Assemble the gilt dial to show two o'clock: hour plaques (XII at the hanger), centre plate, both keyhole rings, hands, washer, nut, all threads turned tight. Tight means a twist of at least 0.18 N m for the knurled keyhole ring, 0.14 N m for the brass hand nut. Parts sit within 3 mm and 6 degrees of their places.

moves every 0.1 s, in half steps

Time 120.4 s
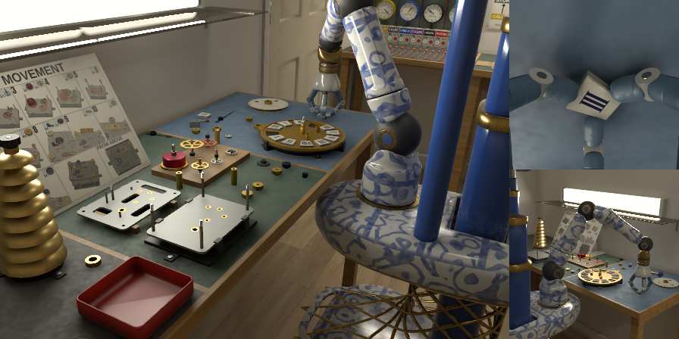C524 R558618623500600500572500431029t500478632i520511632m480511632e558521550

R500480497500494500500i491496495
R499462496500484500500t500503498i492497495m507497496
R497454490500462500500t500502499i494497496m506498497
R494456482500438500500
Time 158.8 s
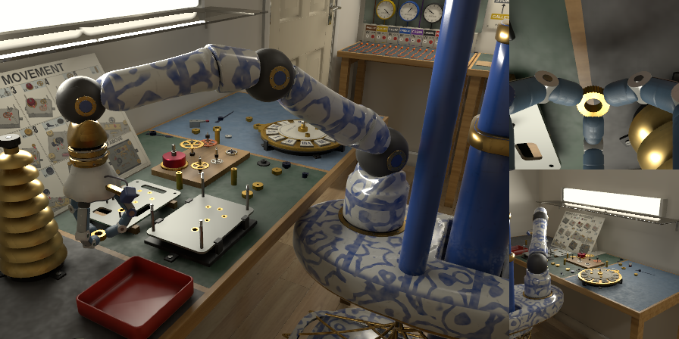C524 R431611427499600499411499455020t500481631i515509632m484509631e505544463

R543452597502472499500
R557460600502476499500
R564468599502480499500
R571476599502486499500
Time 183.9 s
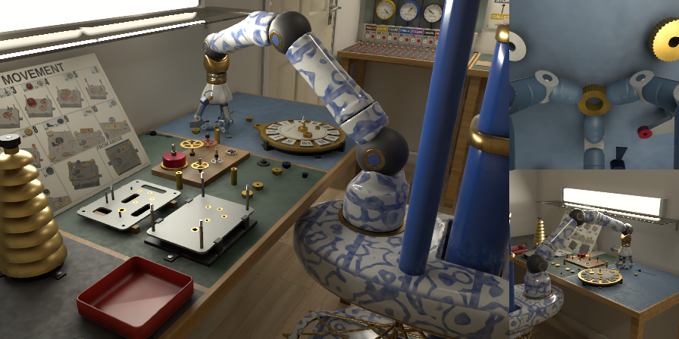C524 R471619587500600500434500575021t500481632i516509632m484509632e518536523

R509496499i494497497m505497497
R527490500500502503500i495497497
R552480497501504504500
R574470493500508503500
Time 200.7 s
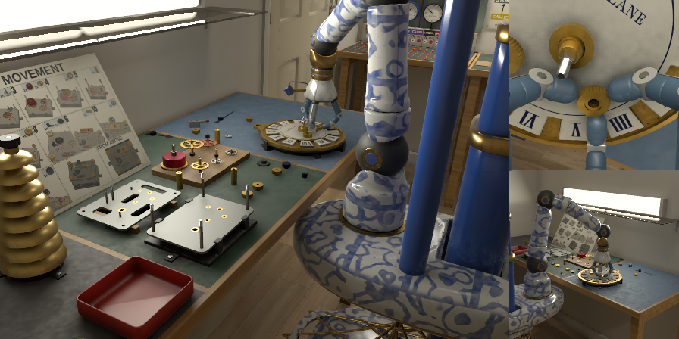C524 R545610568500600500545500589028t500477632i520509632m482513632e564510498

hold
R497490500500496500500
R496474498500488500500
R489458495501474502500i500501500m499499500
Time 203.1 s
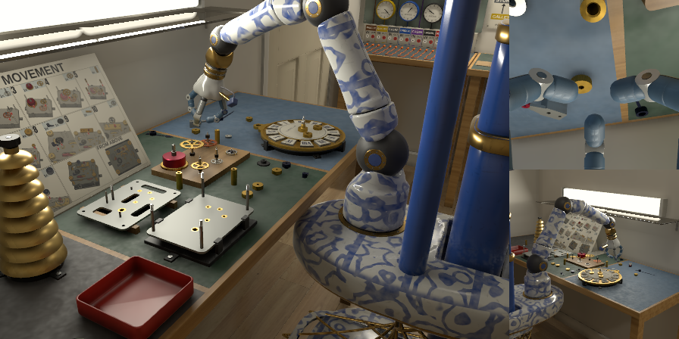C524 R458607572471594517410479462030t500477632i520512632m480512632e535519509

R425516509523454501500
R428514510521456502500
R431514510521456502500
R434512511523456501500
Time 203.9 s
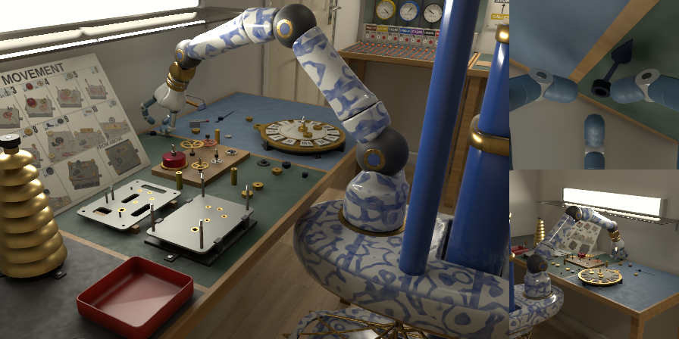C524 R429613576459588523456504410030t500477632i520512632m480512632e520532519

R472506505516472498500
R484502504510484497500
R494500502504494499500
hold
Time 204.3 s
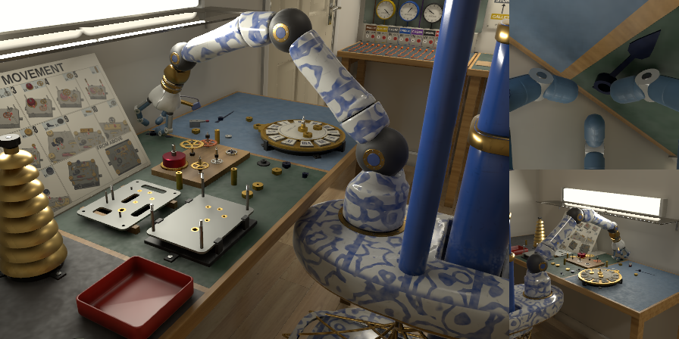C524 R425614576458587524467510406030t500477632i520512632m480512632e518535520

hold
hold
R500502500499500496500
R499506498496498491500t500504499i495497498m504497498
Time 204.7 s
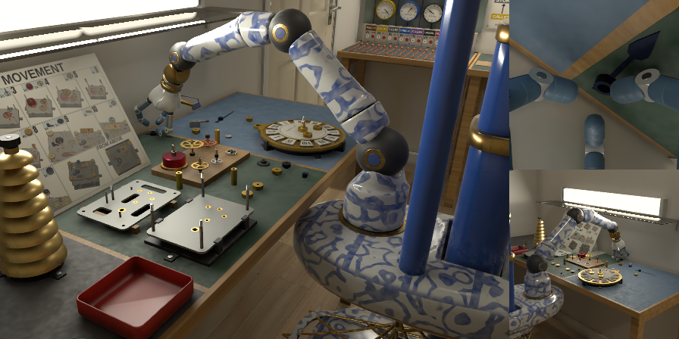C524 R426614576460588524467510406029t500477632i520511632m480512632e517535520

R498508497493498487500t500502500i499499500m501499500
R498508497492498486500t500502499i497498499m503498499
R498508497492498486500t500506497i492495495m509495495
R499508498492498486500t500500501i499500500m501500500
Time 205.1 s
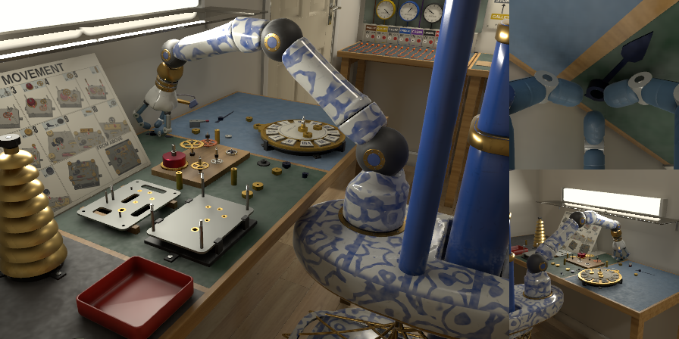C524 R425616575469593518470508405016t500483630i514508629m487508629e513540522

R499506498493498487500t500503499i496498498m504497498
R499506498492498486500t500498502i504502503m496502503
R498506501492500486500i503502503
R498506501492500486500m497502503
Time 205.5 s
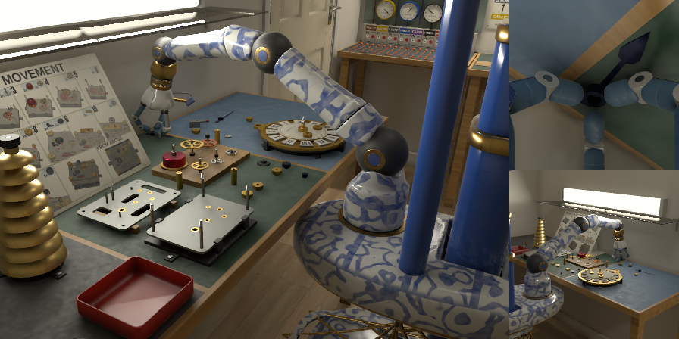C524 R425618575479597512471506404021t500481632i516509632m484509632e508548525

R498504501492500486500
R498504501492500486500
R500506500495500489500
R502506499
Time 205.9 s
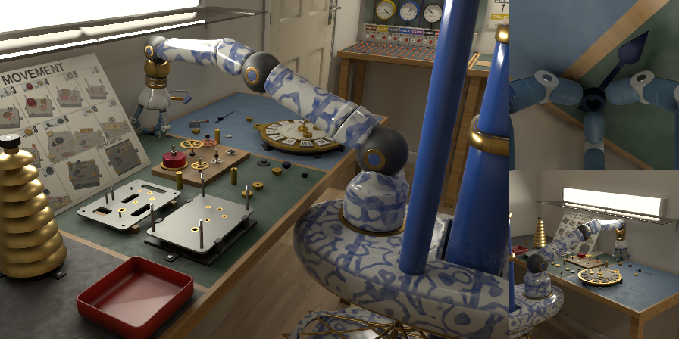C524 R425619575488599507472504404022t500481632i517510632m483510633e503560528

R502508499
R500510500
R500498500
Ri502501502
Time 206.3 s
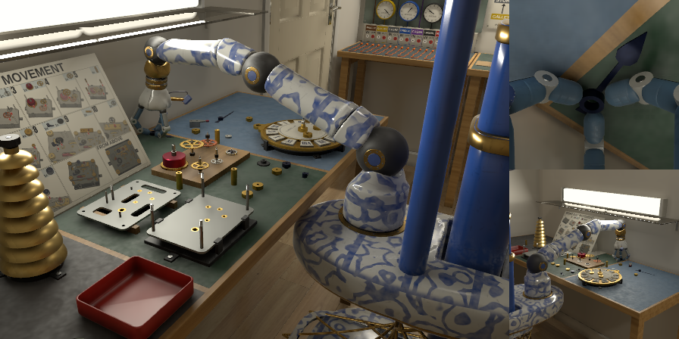C524 R425619575488599507472504404022t500481632i516510632m483510633e503560528

hold
hold
Ri501500501
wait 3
R501498502
hold
hold
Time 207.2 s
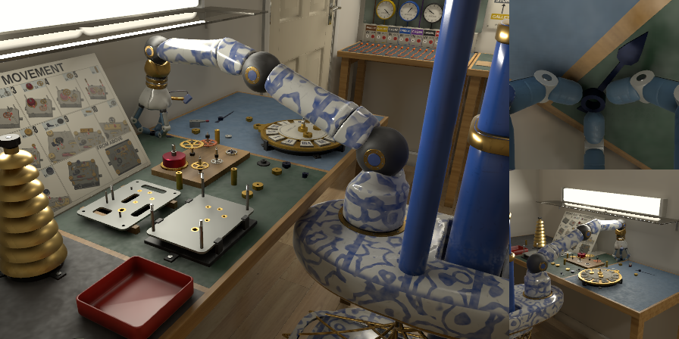C524 R426619575488599507472504404023t500481632i517510633m483510633e503560528

hold
Rt500505500i495497500m504497500
hold
Rt500504500i495497499m505497499
Rt500500499i498499498m502499498
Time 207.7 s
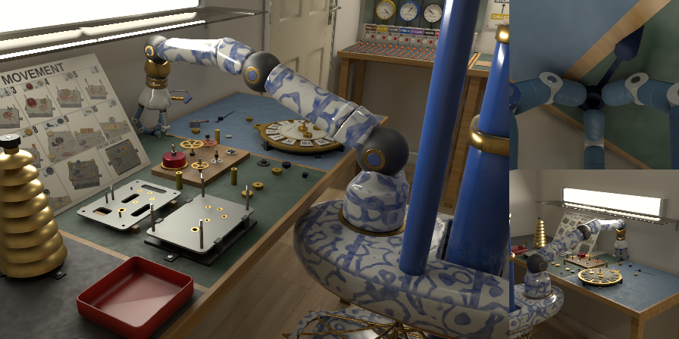C524 R426619575488599507472504404015t500484633i513508633m486508633e503560528

Rt500503497i496497496m504497496
Rt500505496i493495494m507495494
R500498500497502502500t500506497i492495495m508495495
R499494498491508509500t500504498i495497497m505497497
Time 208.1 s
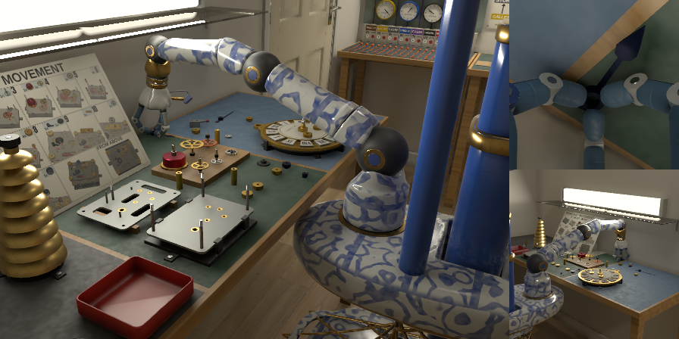C524 R425619575486599506470501404014t500484632i513507632m487507632e503560529

R500492497487514512500
R504494495482518516500
R504498495479522515500i495496496
R504496492477526516500
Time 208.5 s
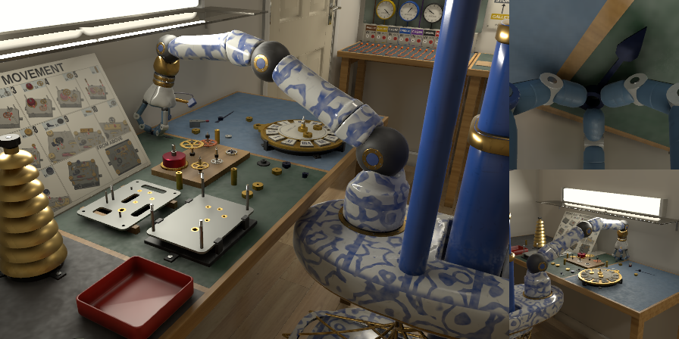C524 R426618573475597495457484411014t500484632i513508632m487507632e508554531

R505496486474532516500
R509494481473538514500
R511494477471544511500t500505497i494495495m506496496
R516490474470552509500t500504498i495496496m505497497
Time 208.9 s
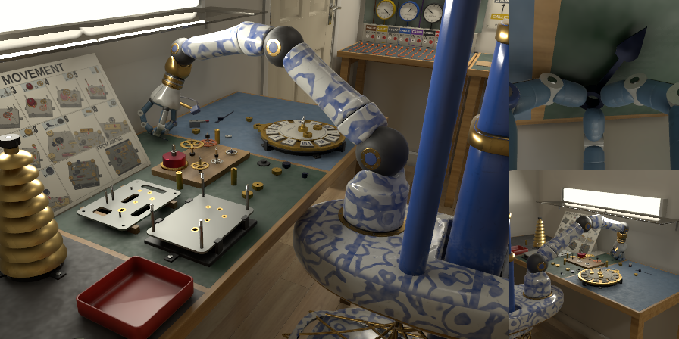C524 R427617569462591485434462435014t500484632i513508632m487507632e515546532

R523484471469558505500t500505497i494495495m506496496
R532480469467560502500i493495495m507495496
R539478472466562497500t500506496i493494494m507495495
R545478477470560492500
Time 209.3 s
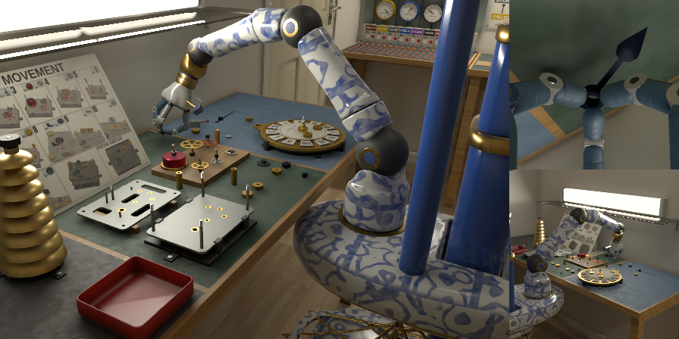C524 R435612562454587484414452483014t500484632i513507632m487507632e524533527

R549476479471558491500
R556474485471558491500
R561474488472558488500
R563476492473556487500
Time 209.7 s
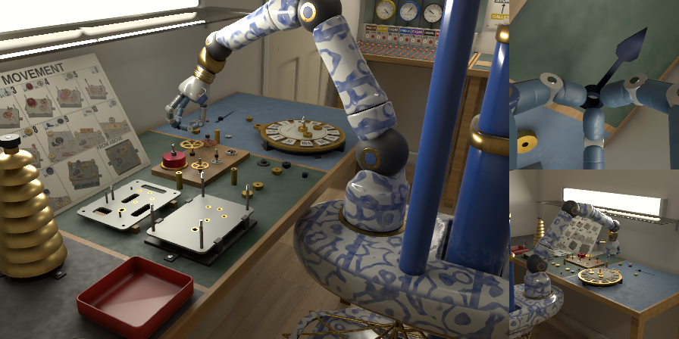C524 R446607559453587486413458527014t500484632i513507632m487507632e533524519

R565476495474556484500
R570476499473556483500
R573478502474558481500
R575480505476560480500
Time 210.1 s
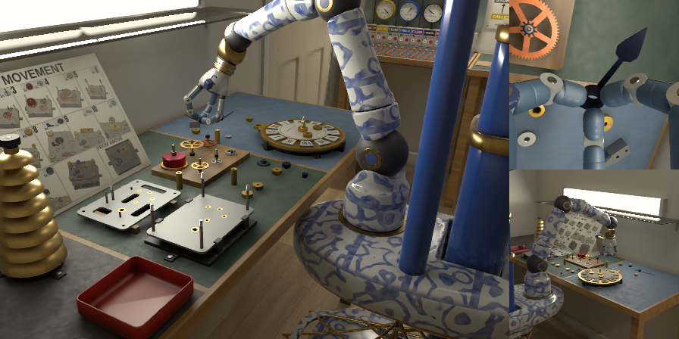C524 R464602559459590489436480574014t500484632i513507632m487507632e541517511

R575482505476560480500
R575484505477558482500
R578484506479558481500
R579486507479560481500
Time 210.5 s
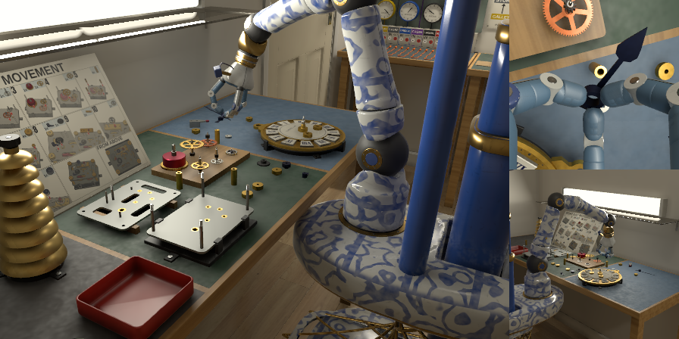C524 R481598560466594490475501597014t500484632i513507632m487507632e549513506

R579488507480562480500
R577488508480562480500
R576490507480562480500
R577492508483562480500
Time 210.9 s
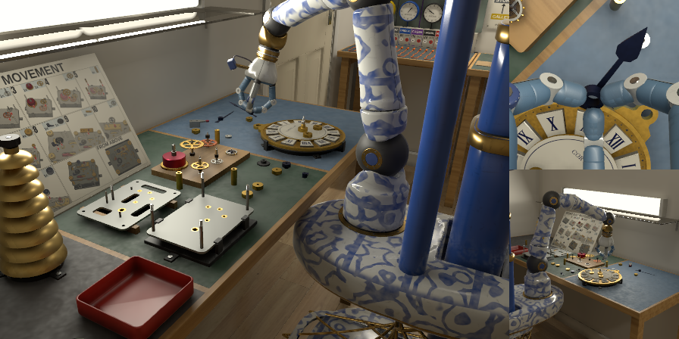C524 R498596561475596490524516596014t500484632i513507632m487507632e555511502

R577492508485562479500
R576492507485564479500
R575494508486566481500
R573496509486566481500
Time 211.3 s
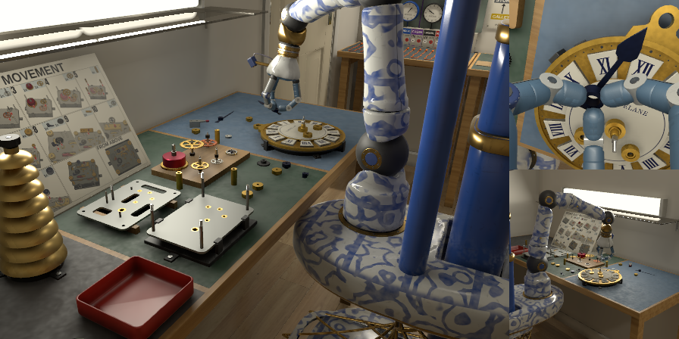C524 R516595562483598490569519570014t500484632i513507632m487507632e560510499

R571498506488568479500
R566500507489570478500i494493495m507494495
R556502506490566480500
R543504506492558481500
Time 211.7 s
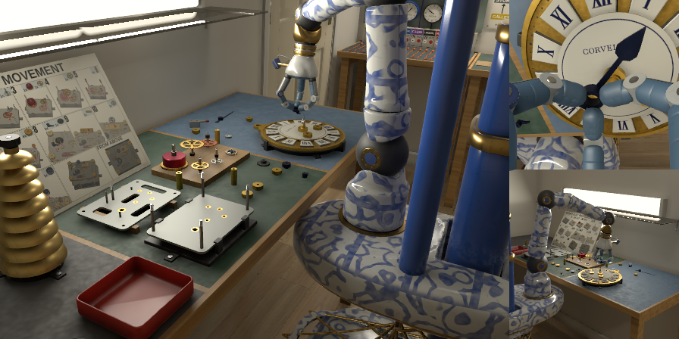C524 R530595564492599487596511524014t500484632i513506632m487507632e563510498

R531504502494548485500
R521504502496536491500
R511504502498522494500
Rt500505497i497497498m504497497
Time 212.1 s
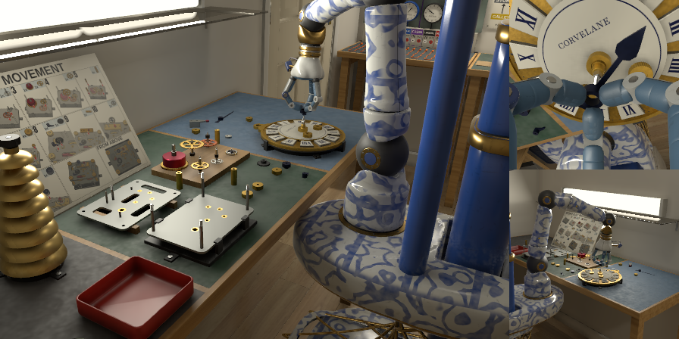C524 R534596564496599486600504500014t500484632i513506632m487507632e562510499

hold
hold
R502508499497502500500i496497497m504496497
R503516498
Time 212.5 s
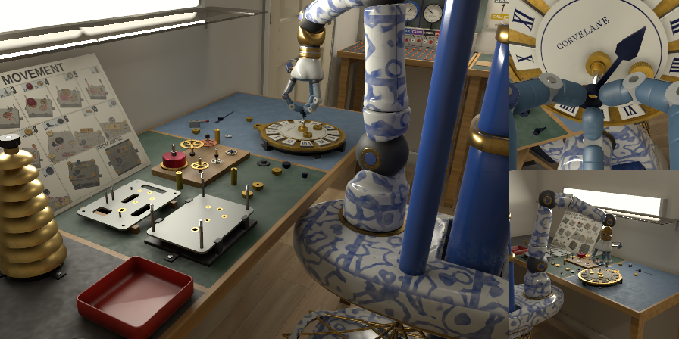C524 R534597564496599485600504500014t500484632i513506632m487506632e562510500

R502520499497502500500
R500522500
R500522503
R500520500
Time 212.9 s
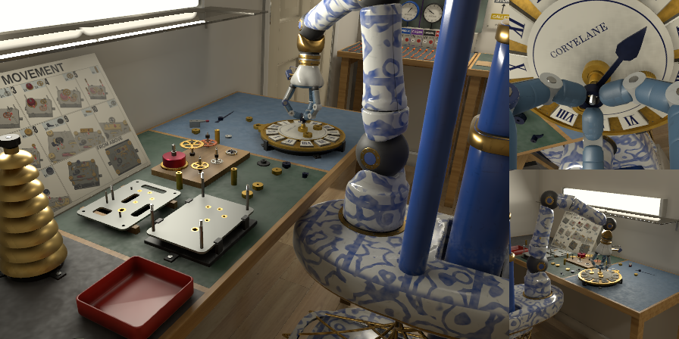C524 R534602564496599484600504499014t500484632i513506632m487506632e560511501

R500512500
hold
hold
R500500500
R500502500500498500500
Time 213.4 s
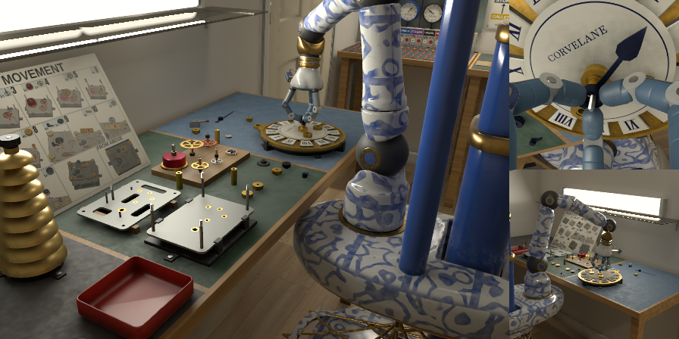C524 R534603564496599484600504499014t500484632i513506632m487506632e560511502

R500506500
R500508500
R500508500
R500508500
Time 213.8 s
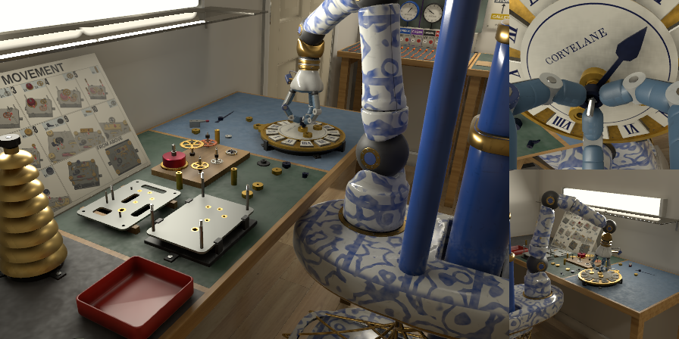C524 R534605564496599484600504500014t500484632i513506632m487506632e559511502

R500508500
R500508500i497497498m504496496
R500508500
hold
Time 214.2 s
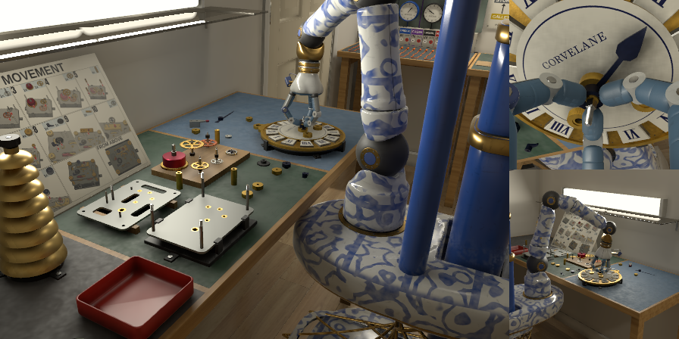C524 R534606564496599484600504500014t500484632i513506632m487506632e559511503

hold
Rt500504497i497498498m504497497
Rt500501499i499499499m501499499
Rt500499500i501500500m500501500
Rt500498500i501501500m499501500
Rt500498500i502501500m498502500
Rt500497500i503502500m497502500
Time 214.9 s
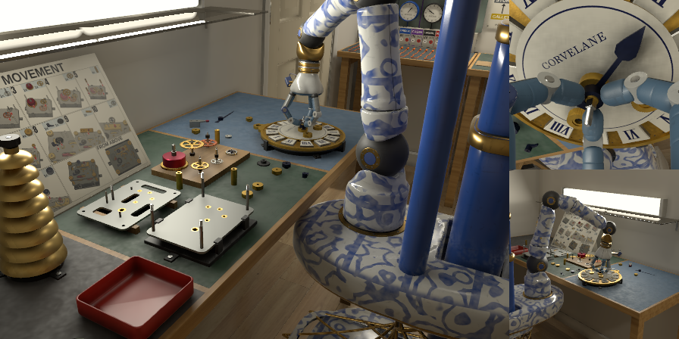C524 R534607564496599484600504500016t500483632i514507632m486507632e559511503

Rt500497500i504503500m496502500
Rm497502500
Rt500499501m498502501
hold
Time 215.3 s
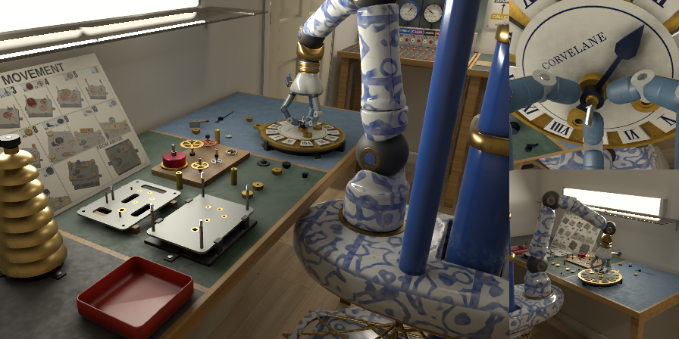C524 R534607564496599484600504500024t500479632i518509632m482509632e559511503

hold
Ri500501500
R500496500
R500478500
R497456502
R482436516502504499500
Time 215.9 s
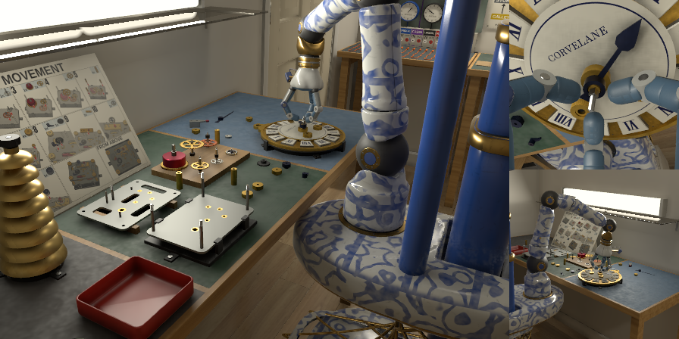C524 R534602564496599484600504500025t500479633i518510632m482510633e560511501

R463428534506510501500
R443448551509514506500
R428476561513518511500
R421498564516518516500
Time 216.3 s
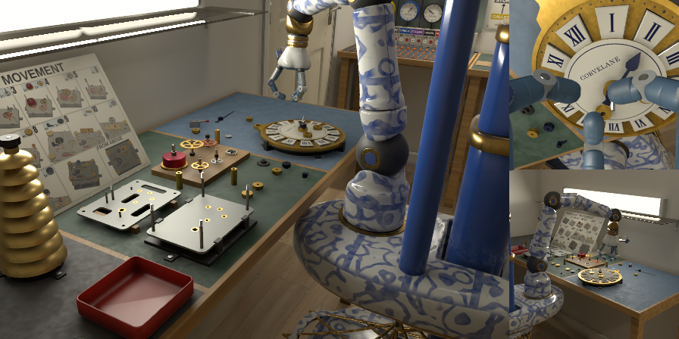C524 R522590575491599492599508490025t500479633i518510632m482510633e555512505

R422512563518514522500
R426522561519512523500
R429526559519514523500
R425530557518514524500
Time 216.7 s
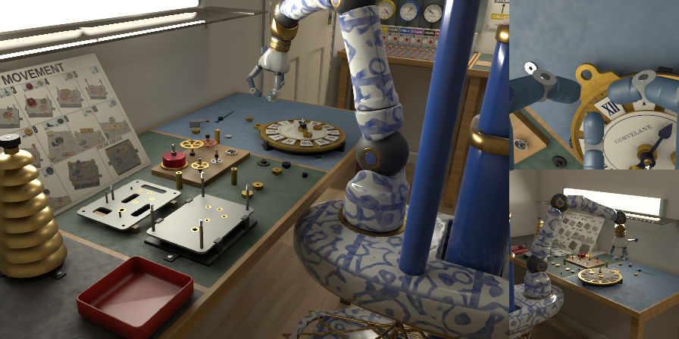C524 R505594589476597506595524482025t500479633i518510632m482510633e549515511

R425534557516512526500
R423540558515512524500
R422544559512514521500
R413548557505516514500
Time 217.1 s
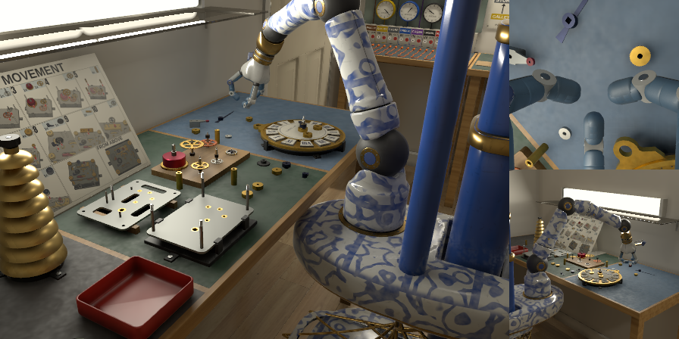C524 R488602602462591518588541476025t500479633i518510632m482510633e541520519

R415550554499516506500
R432548542495512496500
R455540527491508487500
R478528514491506484500
